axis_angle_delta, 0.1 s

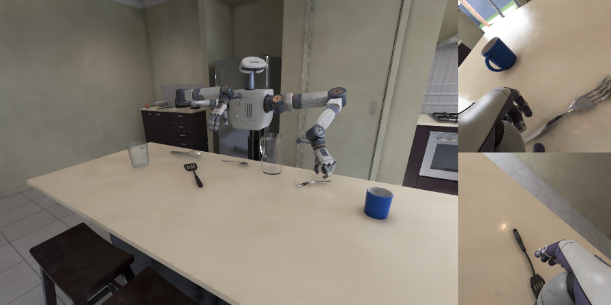R 451 18 1111, 0 0 -100, 100 0 0, 96, tips 15 -12 123, 21 106 124, 4 106 125, -13 107 122, -28 104 102. L 400 574 898, 0 -1 -100, -71 -71 1, 26, tips 16 -18 106, 16 -75 107, 6 -43 75, -10 -40 66, -22 -39 60. Base. Camera 1453 730 1373, -79 -52 -32, -54 84 -4

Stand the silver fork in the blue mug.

right position: 0.0 0.0 0.0
left position: 0.0 0.0 -0.2; rotation: 0.52 -0.24 0.82 0.3; thumb: 0.0 0.0 0.0; index: 0.0 0.0 0.0; middle: 0.0 0.0 0.0; ring: 0.0 0.0 0.0; little: 0.0 0.1 0.0
base: 0.0 0.0 0.0
